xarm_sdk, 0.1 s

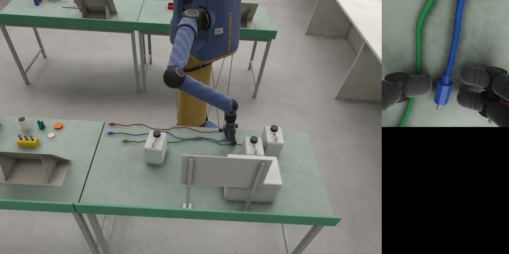R 649 -264 5, 8 13 -99, -93 37 -3, 29, tips 0 -27 159, 15 25 159, -15 25 160. Base. Camera 1556 -1356 1577, -54 43 -73, 58 81 5
arm.set_servo_cartesian([649.2, -263.6, 5.0, -178.3, 8.9, -111.5])
arm.set_gripper_position(163)
arm.move_thumb(0.0, -26.8, 158.8)
arm.move_index(15.2, 25.1, 159.1)
arm.move_middle(-15.2, 24.7, 159.9)
base.move(0.0, 0.0, 0.0)

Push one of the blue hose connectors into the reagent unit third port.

arm.set_servo_cartesian([649.0, -264.1, 2.6, -178.3, 9.0, -111.5])
arm.set_gripper_position(113)
arm.move_thumb(0.0, -22.5, 158.8)
arm.move_index(15.2, 21.4, 159.9)
arm.move_middle(-15.2, 20.4, 160.0)
base.move(0.0, -0.1, 0.0)
